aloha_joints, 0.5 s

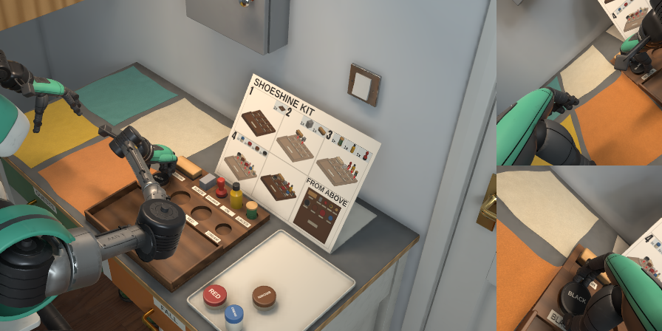R joints 77 3 -86 76 35 -72 69, 545 133 41, 0 1 -100, 98 18 1, 46, tips 15 16 124, 24 76 126, 6 77 125, -10 42 56, -22 42 51. L joints 13 39 24 143 49 -112 19, 379 317 212, 0 0 -100, -100 0 0, 96, tips 15 12 123, 21 -106 124, 4 -106 125, -13 -107 122, -28 -104 102. Torso joints 241. Base. Camera -139 -981 1172, 51 57 -65, 74 -67 1
[0.231, 0.681, 0.414, 2.487, 0.856, -1.952, 0.339, 1.00, 0.015, 0.012, 0.123, 0.021, -0.106, 0.124, 0.004, -0.106, 0.125, -0.013, -0.107, 0.122, -0.028, -0.104, 0.102, 1.339, 0.054, -1.500, 1.334, 0.609, -1.254, 1.210, 0.48, 0.015, 0.016, 0.124, 0.024, 0.076, 0.126, 0.006, 0.077, 0.125, -0.010, 0.042, 0.056, -0.022, 0.042, 0.051, 0.241, 0.000, 0.000, 0.000]

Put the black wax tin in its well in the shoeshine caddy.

[0.231, 0.681, 0.414, 2.487, 0.856, -1.951, 0.339, 1.00, 0.015, 0.012, 0.123, 0.021, -0.106, 0.124, 0.004, -0.106, 0.125, -0.013, -0.107, 0.122, -0.028, -0.104, 0.102, 1.332, 0.057, -1.503, 1.330, 0.603, -1.246, 1.210, 0.32, 0.016, 0.033, 0.121, 0.023, 0.067, 0.124, 0.006, 0.068, 0.123, -0.010, 0.042, 0.056, -0.022, 0.042, 0.051, 0.241, 0.000, 0.000, 0.000]
